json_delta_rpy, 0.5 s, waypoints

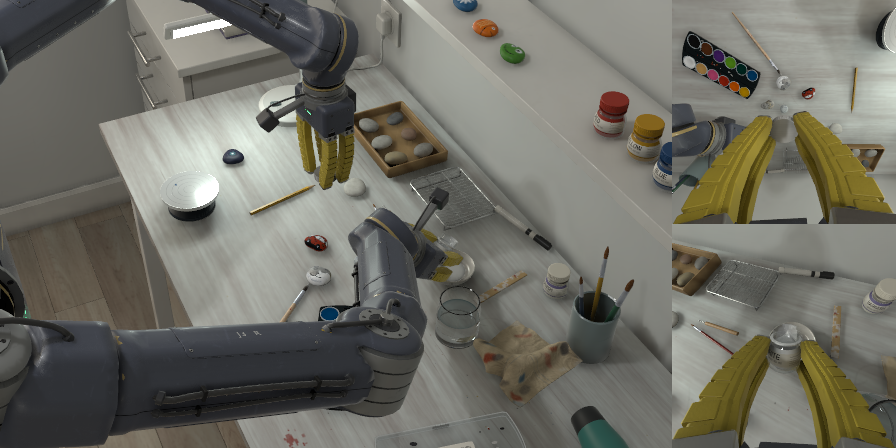R 756 141 60, 64 36 -68, 34 -92 -17, 34. L 590 231 230, 0 0 -100, -13 99 0, 23. Camera 128 -846 1168, 30 68 -67, 91 -41 -1

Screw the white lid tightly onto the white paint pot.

{"right": {"position": {"x": -9.1, "y": -1.9, "z": 17.6}, "rotation": {"roll": 1.2, "pitch": -7.7, "yaw": -0.1}, "grip": 0.22}, "left": {"position": {"x": -0.1, "y": -0.5, "z": -0.2}, "grip": 0.03}}
